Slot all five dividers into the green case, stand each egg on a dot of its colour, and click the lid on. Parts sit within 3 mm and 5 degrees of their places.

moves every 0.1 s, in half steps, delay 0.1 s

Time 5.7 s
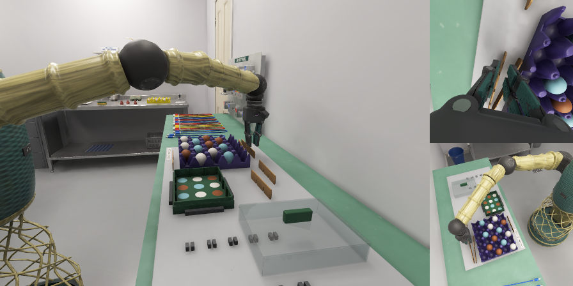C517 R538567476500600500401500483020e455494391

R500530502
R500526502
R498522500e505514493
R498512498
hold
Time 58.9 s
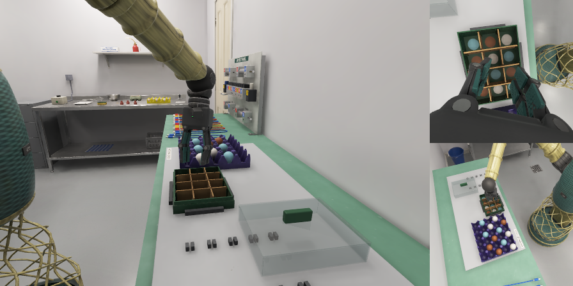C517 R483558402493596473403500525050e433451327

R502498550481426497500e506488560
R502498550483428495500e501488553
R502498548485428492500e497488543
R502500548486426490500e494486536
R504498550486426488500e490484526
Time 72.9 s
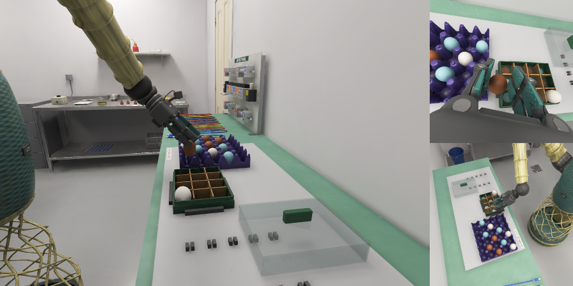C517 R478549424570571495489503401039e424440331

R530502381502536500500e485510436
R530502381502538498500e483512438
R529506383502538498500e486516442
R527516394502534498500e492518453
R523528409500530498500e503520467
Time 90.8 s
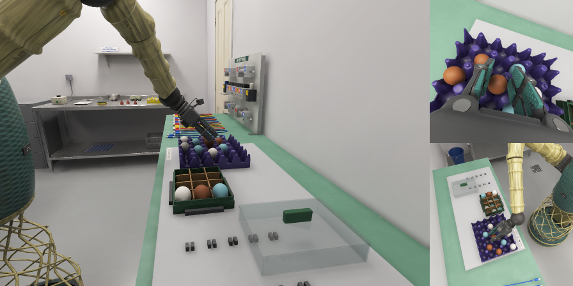C517 R493558479569571512517500401039e438452375

R506446450500514498500e479466461
R508480405500526498500e486476452
R512498378498532498500e487480445
R514500370496534499500e486482443
R510500370495534497500e488486443
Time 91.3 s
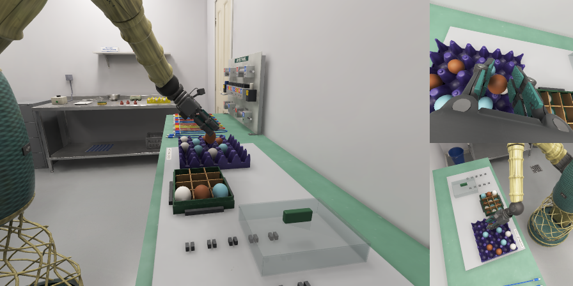C517 R495549458571570498498499400039e433444363

R510500370495534497500e488488443
R512502366496536499500e486490443
R512502366496536499500e486492443
R510502368496536499500e488494443
R510504370496536499500e489496445
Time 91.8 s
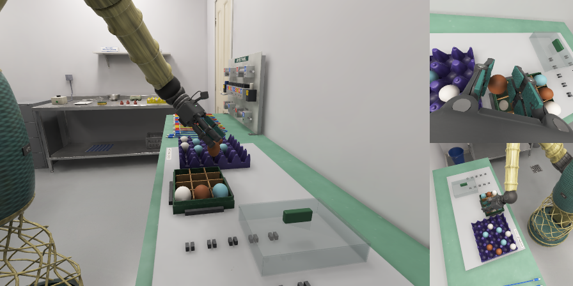C517 R498549423568568474467497406039e429441346

R511512376496534499500e494502452
R509524387496530499500e501510461
R505544424496524499500e514518485
R501560461498516498500e524526510
R502556486498508500500e525524518
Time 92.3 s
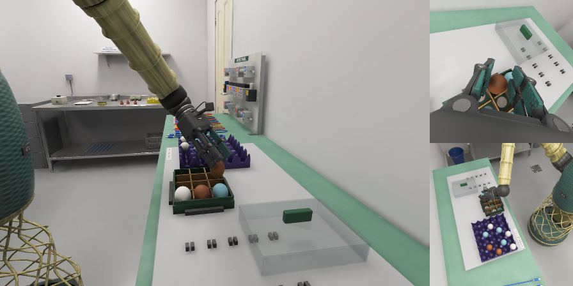C517 R500556396560567456444495417039e429443334

R499542496e521520515
R498530500
R498524500
R498510500
R498502498
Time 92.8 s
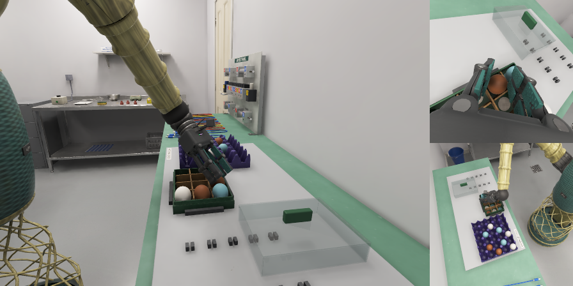C517 R500566394559567454442495419039e434448338

hold
hold
hold
R500502498500500500511
hold
hold
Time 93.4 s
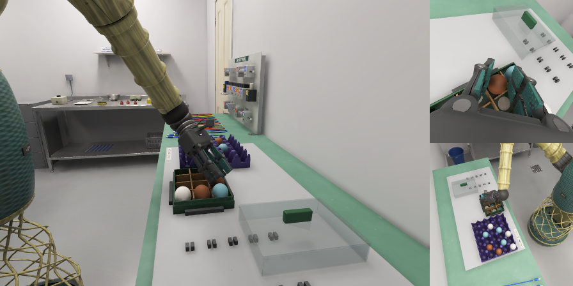C517 R500566394559567454442495418039e434448338

R498498502
R498498502
hold
hold
R500476500
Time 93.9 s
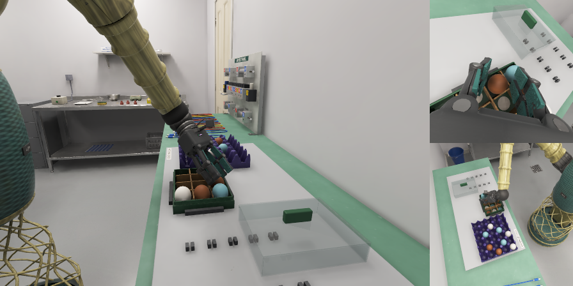C517 R500566394559567454442495418050e434448338

R499452506500498500500e480480487
R496440535500486500500e478476488
R495444568502472500500e479478497
R497462600504462501500e488484514
R494482621504456501500e503496530
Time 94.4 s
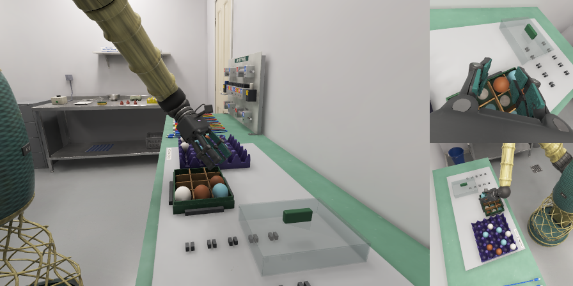C517 R499555401563567461451495413050e429443336

R494494631504454501500e510504537
R494500629505454503500e515510538
R493502627505456503500e516512536
R492506621505458503500e518516533
R493512605504462501500e519518529
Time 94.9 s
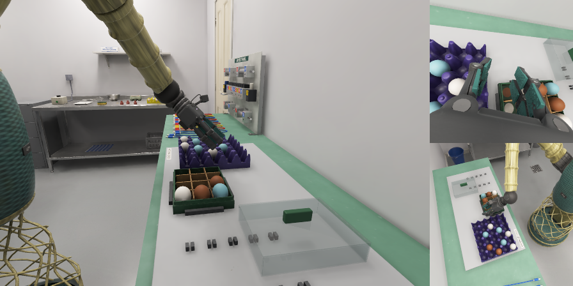C517 R498552435571570491490498401050e431444346

R496514582504468501500e518518523
R497518553502476502500e516518513
R497520531502486502500
R498514514502492502500
hold
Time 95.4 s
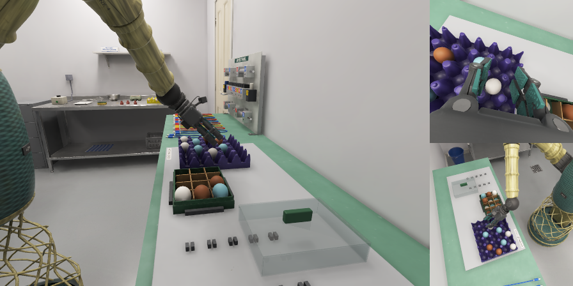C517 R497556455570571510515499401050e436448353

hold
hold
hold
R500512500
R500524498
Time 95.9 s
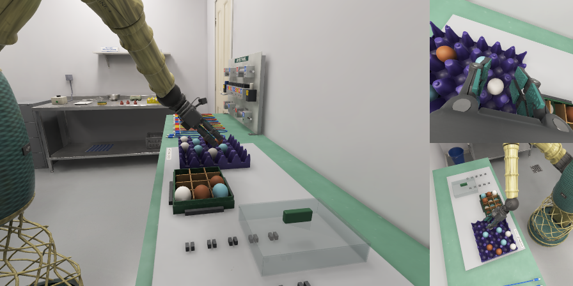C517 R497557455569571512517500401050e436448352

R500528500
R498528500
R498524500e511516506
R500520500e511516502
R500512500
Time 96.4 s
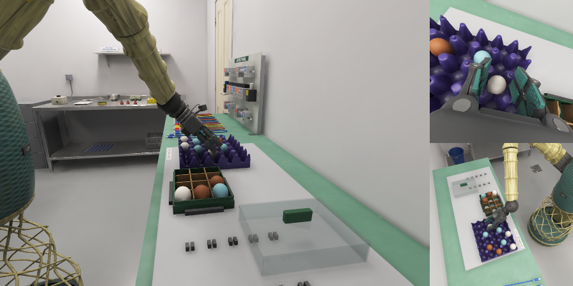C517 R496563455569571512517500401050e438452354

hold
hold
R500498500500500500487
hold
R500500500
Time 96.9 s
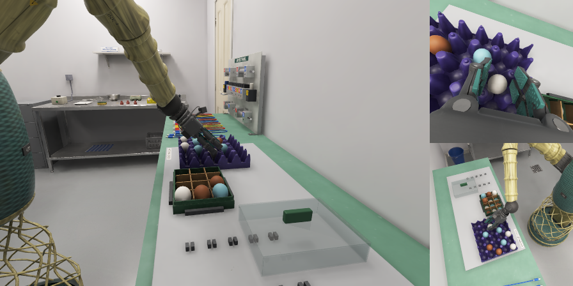C517 R497565455569571512517500401044e439453355

hold
hold
R500500500500500500497
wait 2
R500478500
R500454500
R498428500e474466480
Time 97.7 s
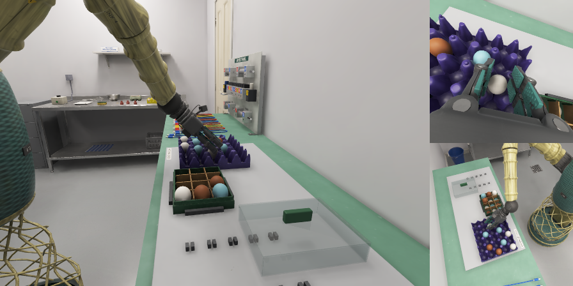C517 R497564455569571512517500401039e438452354

R497420494500504500500e471466474
R495444458502516500500e472470466
R488476419502528500500e476478455
R485494391502536500500e479484447
R483498379502540500500e478486443
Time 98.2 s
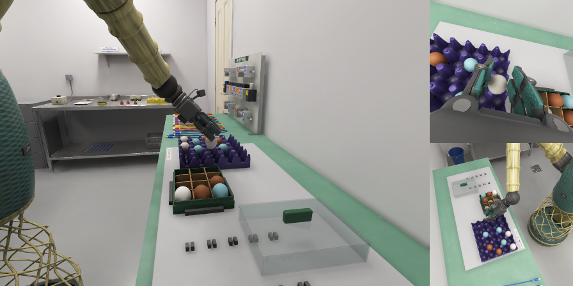C517 R495549443571571503503502400039e431444346

R483500375504544499500e478488443
R482500373504544499500e476490443
R482504373502544500500e478492443
R481506375502544500500e481498446
R483514387502542498500e486502454
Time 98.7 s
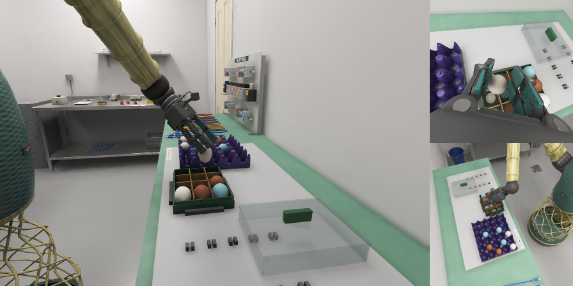C517 R490549409567571479464506407039e425441329

R485528401500536498500e494508466
R491546437500526500500e510516490
R495558472500516500500e527522514
R499554492e528520522
R498540498e521516517
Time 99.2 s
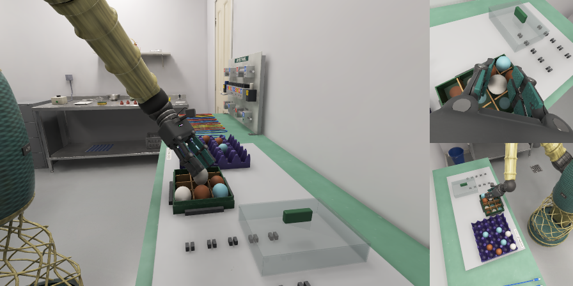C517 R488560391561571464443507418039e426444322

R498526500e514512512
R498520500e512510508
R498512500
R498502498
R497500496
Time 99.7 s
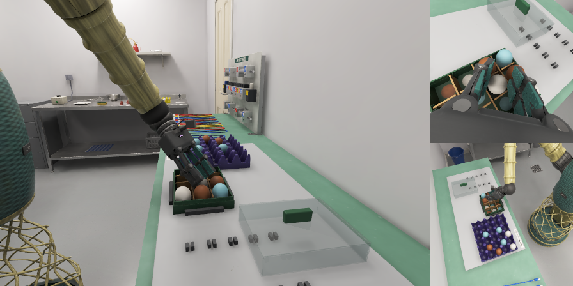C517 R487566391561570464443507418039e429447325

hold
hold
R500500500500502500511
hold
hold
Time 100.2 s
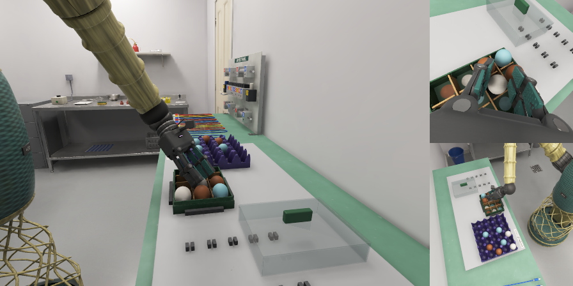C517 R487566390561571463442507419046e429447324

hold
hold
hold
R498476502
R499452506500498500500e475480486
R496438533498488500500e475476494
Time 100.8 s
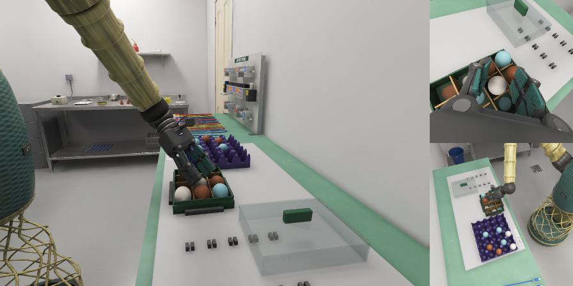C517 R487563391561571463442507419050e428446324

R495442564498476502500e480474512
R494460598498470502500e495478539
R492480621498466500500e508488561
R490494630496462501500e514496573
R490500632496462501500e518500572
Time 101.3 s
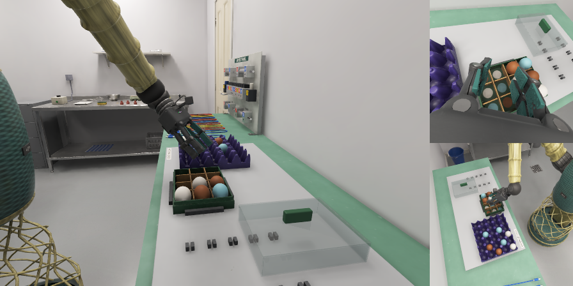C517 R486552414567571478464505407050e425440331

R490500630498462500500e518502570
R490502630498462500500e516504568
R489504628498462500500e515508566
R488508622498464500500e515512562
R491512603500468500500e515514554
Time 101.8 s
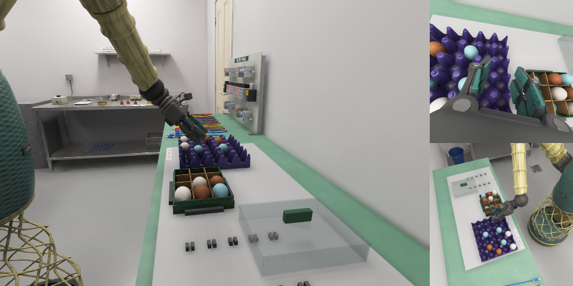C517 R483552449571571499498501400050e429441352

R494516582500474500500e515516542
R495520554500482500500
R499522529500488500500
R500514512
hold
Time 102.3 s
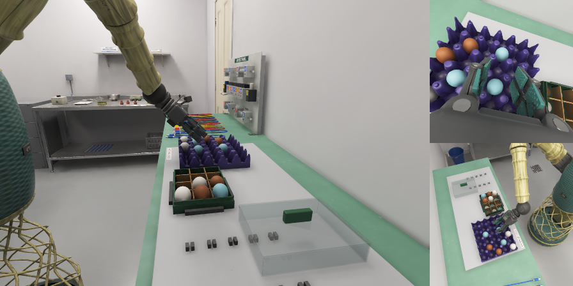C517 R482557465570571511516500401050e433444363

R498500500500498500500
hold
hold
hold
R500512498
R500524498
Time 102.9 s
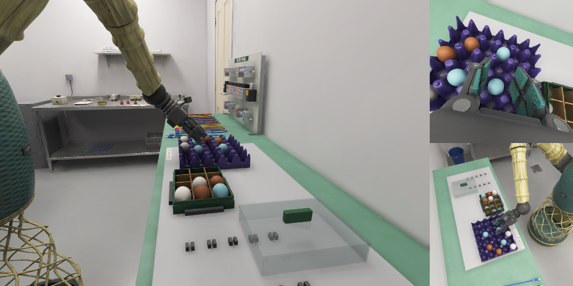C517 R482557465570571512517500401050e433445363

R500530500e515518506
R498528500
R498524500
R500520500
R500510500
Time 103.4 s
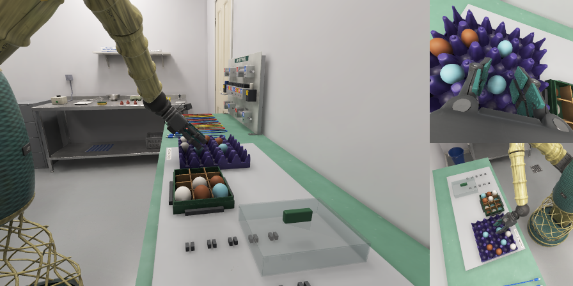C517 R482564465570571512517500401050e436448365

R500502500
hold
R498498500502500500487
hold
R500500500
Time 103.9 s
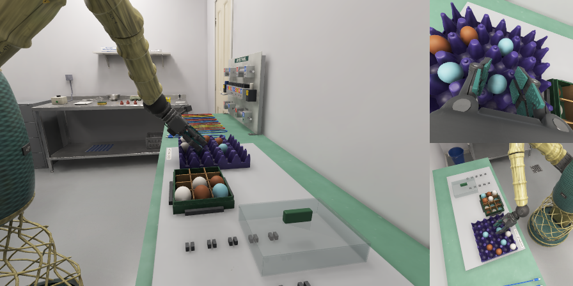C517 R482565465570571512517500401045e436449365

hold
hold
hold
R500478500
R500454500e483478485
R500430500e476470476
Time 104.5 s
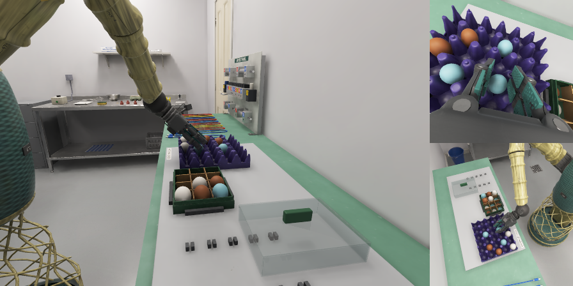C517 R482562465570571512517501401038e436448365

R499424494500502500500e471466471
R497444460500512500500e473470462
R493474422500522500500e479478451
R492492394502530502500e482484442
R492498382504536501500e481486436
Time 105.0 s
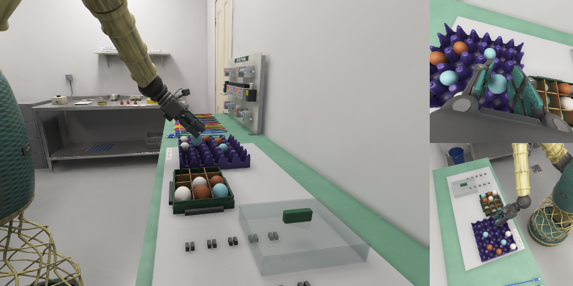C517 R481549456571571507509501400038e429440355

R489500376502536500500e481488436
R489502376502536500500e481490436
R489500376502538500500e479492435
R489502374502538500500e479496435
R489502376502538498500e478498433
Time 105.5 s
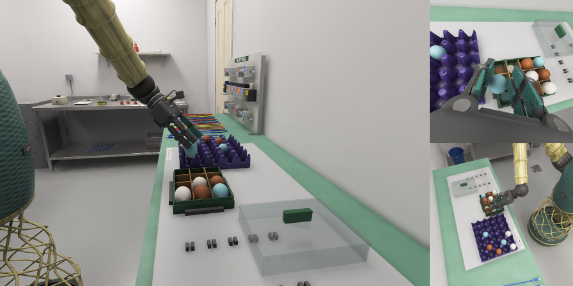C517 R478549420569571484473505404038e424437336

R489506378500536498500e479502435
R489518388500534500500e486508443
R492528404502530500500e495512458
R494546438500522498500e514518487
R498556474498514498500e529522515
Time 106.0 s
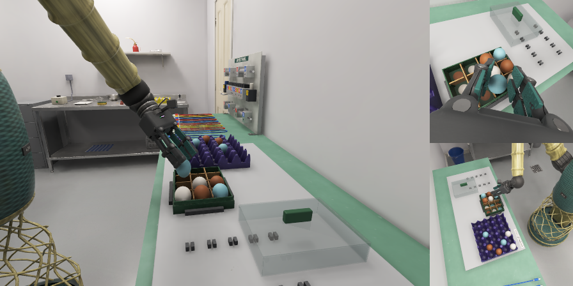C517 R475554391562571466446508416038e419439319

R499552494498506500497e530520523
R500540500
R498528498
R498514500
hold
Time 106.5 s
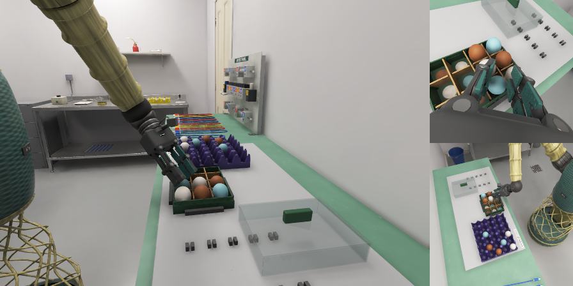C517 R475565389561570463443507418035e426444323

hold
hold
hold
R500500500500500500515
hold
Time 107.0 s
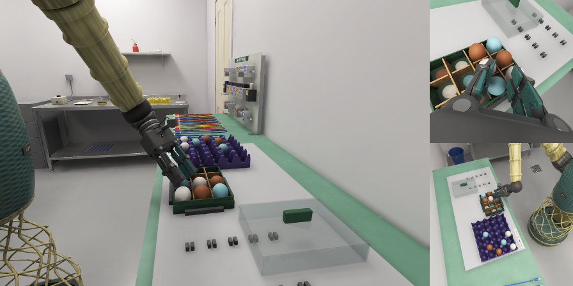C517 R475565389561571463443507418035e426444323

hold
hold
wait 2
R497498507487504496500
R496498513473506495500
R495496521464510490500e518486629
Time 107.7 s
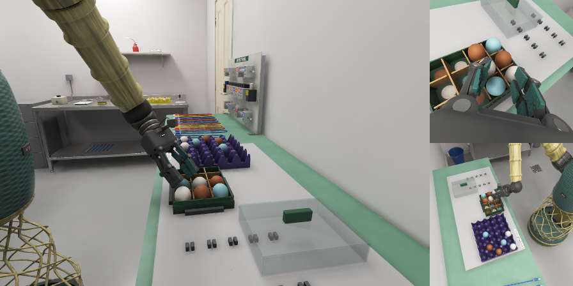C517 R475565389561569460442505419050e426443327

R495496519461512486500e518494639
R494498513470512489500e514500615
R495498509480508491500e507504578
R497498505489504494500
hold
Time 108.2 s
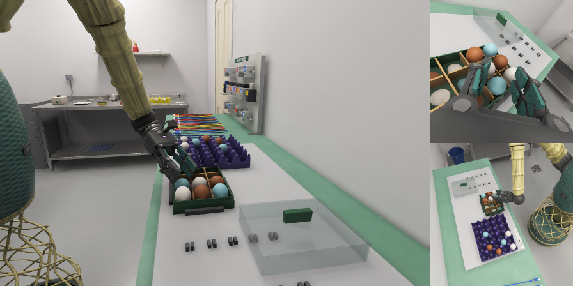C517 R474564392562549439434489425050e430441357

hold
hold
hold
R500498498508498499500
R499500494513494496500
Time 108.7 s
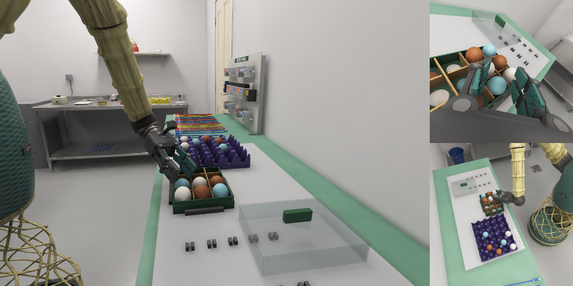C517 R474564393562546437434488426050e430441359

R496500490519492493500
R495502493523490490500
R497500492522488488500e496500444
R497500492520490488500e498504450
R497500492514494489500e498504464
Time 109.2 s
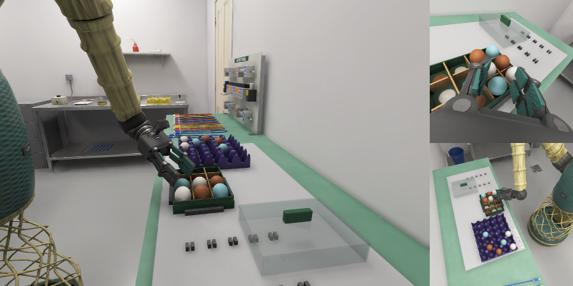C517 R473564391571551452440508420050e428440347

R497500496509496492500
hold
hold
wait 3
R498508500
R498514500
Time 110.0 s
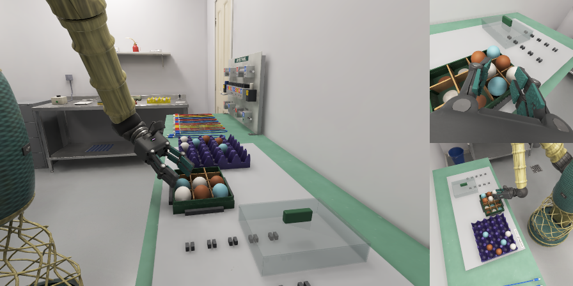C517 R473564390574551457443515419050e428441342

hold
hold
R498500500502498500486
hold
R500500500500500500500
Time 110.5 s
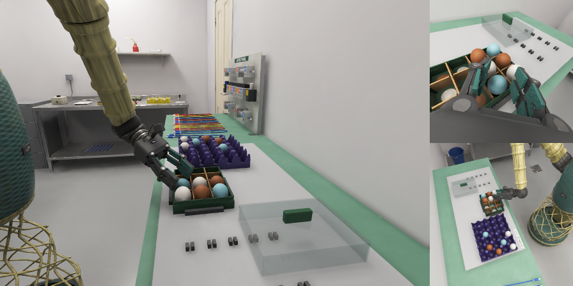C517 R473566390575551457443516419047e429442342

hold
hold
hold
R500500500500500500506
hold
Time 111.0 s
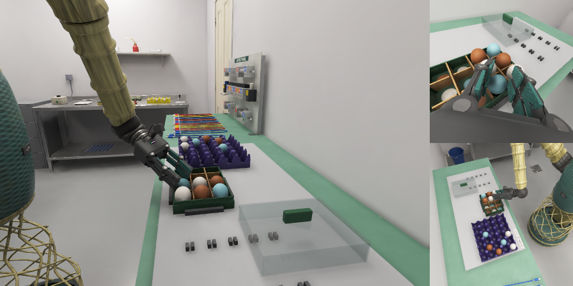C517 R473566390575551457443516419038e429442342

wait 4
R500500500
hold
R500500500500500500491
hold
hold
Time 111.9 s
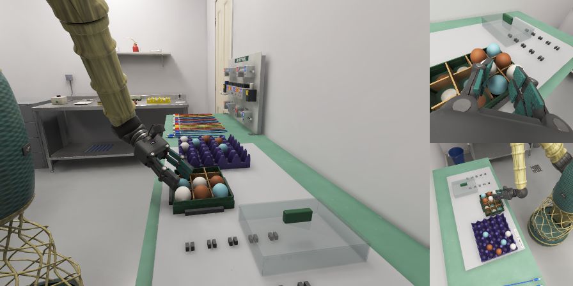C517 R473566390575551457443516419039e429442342

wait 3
R500494500
R500488500498500502500
R502484500495500507500
R504486501494500513500
R509490505492500522500e491492483
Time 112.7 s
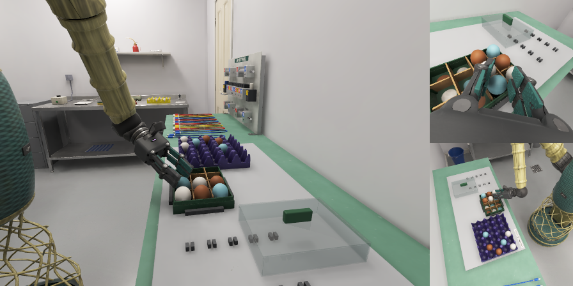C517 R473564390574552457443513419038e428440341

R509494505489498528500e493496485
R509498505489498528500e497498492
R507500505490500524500e500500498
R505500503494500513500
hold
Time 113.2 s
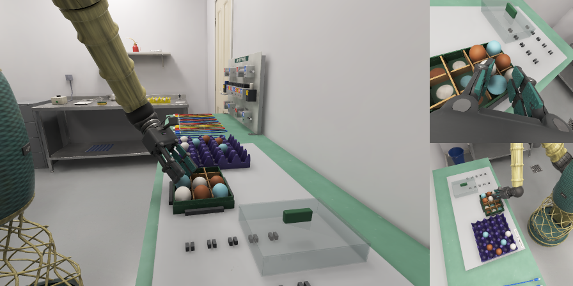C517 R475563391560563452443492418038e426439339

hold
hold
hold
R500506498
R499512496
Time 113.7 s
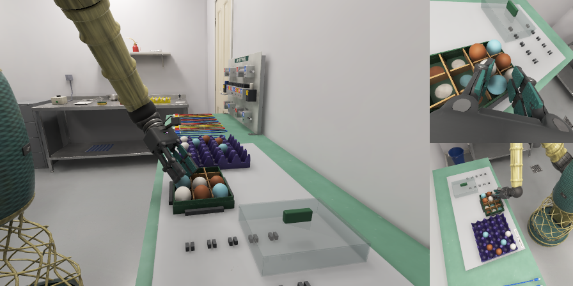C517 R476563391559564451443491418038e426439339

R499512496
R500508498
R498504498
R498502498
R498502498498500502500
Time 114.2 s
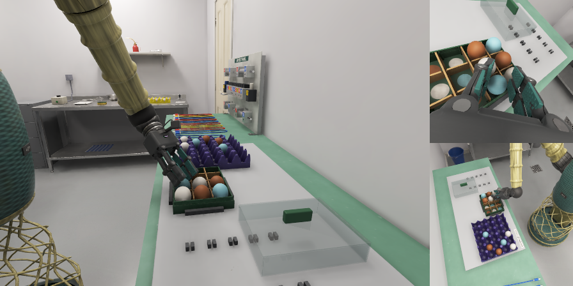C517 R476566390560564451443491418038e427440339

hold
hold
R500500500500500500500
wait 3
R500500500500500500512
hold
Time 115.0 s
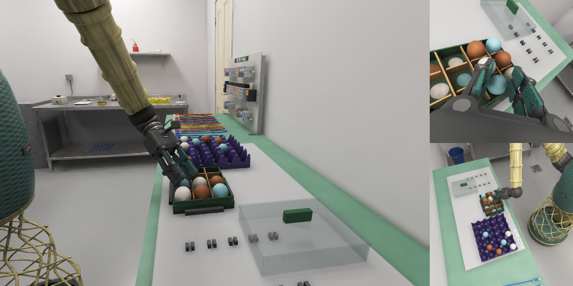C517 R475566390559564451443490418038e427440339

hold
hold
hold
hold
R498480500
R499460504500498500500
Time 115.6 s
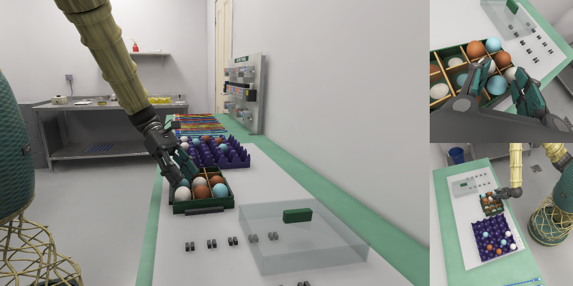C517 R475565390559564451443490418050e427440339

R504444526500492502500e473476486
R515442554502486502500e479482497
R525460585504482501500e494490525
R528480607504478499500e510500549
R530492617504476499500e520510557
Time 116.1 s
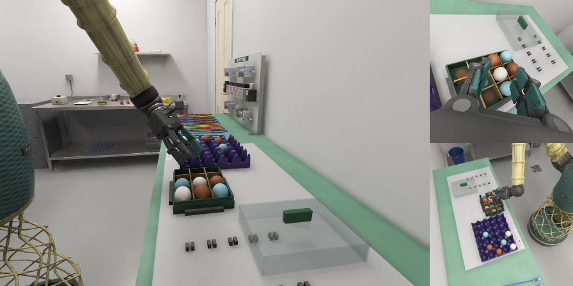C517 R479553404564566459453491412050e422435340

R530498619504474501500e522514559
R532500616504474501500e522516557
R530502617504476501500e522520557
R530502617504476501500e520522555
R530502617504474501500e519522554
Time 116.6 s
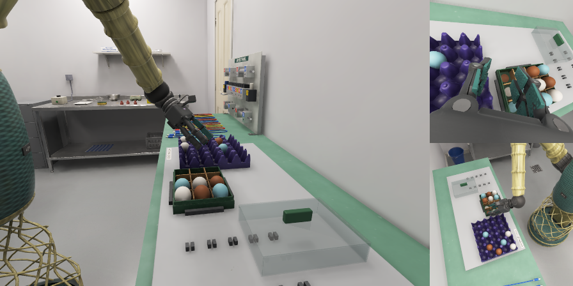C517 R488552435570567476473493404050e428439356

R530502617504474501500e521524551
R530502617506474501500e521526551
R532502616506474501500e521530551
R532502616504474501500e521532551
R529504613505476503500e519534550
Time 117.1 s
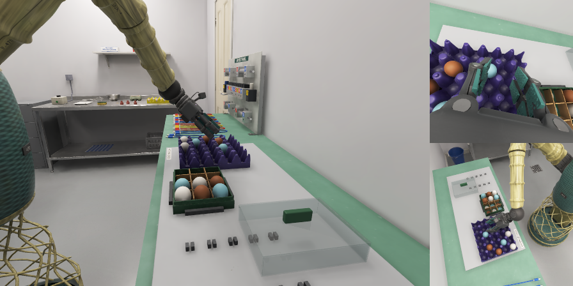C517 R496552467572569495496497400050e433446372

R526506607505478503500e518536548
R524510591504480501500e517536542
R518514570504482499500e516530534
R512518547504486499500e512524522
R507518527502492500500e510518512
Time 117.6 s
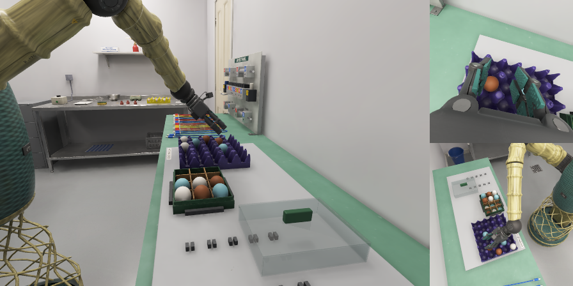C517 R503555491570571509514499401050e437455385

R504512510e507512505
Re502504500
hold
hold
hold
